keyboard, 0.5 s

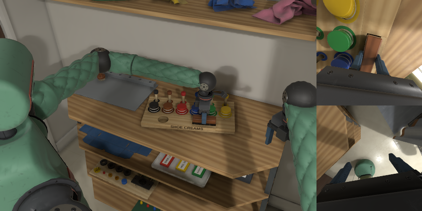R 356 694 645, 0 100 0, 55 0 -84, 110. L 172 920 1087, 0 100 1, -19 1 -98, 35. Camera 1773, -3 61 79, 100 5 0

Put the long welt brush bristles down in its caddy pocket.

L> f10 s1 z15
